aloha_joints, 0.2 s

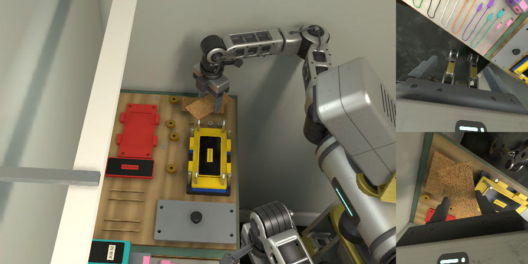R joints 87 114 -84 112 -88 93 -23, 233 -535 946, 0 -1 -100, -35 94 0, 61. L joints 109 30 -81 111 -67 101 -95, 347 74 1076, 0 0 -100, 0 -100 0, 110. Torso joints 378. Base. Camera 655 486 2103, -23 -60 -76, -95 31 4
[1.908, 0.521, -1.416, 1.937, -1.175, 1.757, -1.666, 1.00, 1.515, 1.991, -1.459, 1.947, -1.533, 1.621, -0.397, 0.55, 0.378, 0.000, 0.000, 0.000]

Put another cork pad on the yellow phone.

[1.908, 0.521, -1.416, 1.937, -1.175, 1.757, -1.666, 1.00, 1.502, 1.960, -1.442, 2.030, -1.522, 1.624, -0.440, 0.46, 0.378, 0.000, 0.000, 0.000]
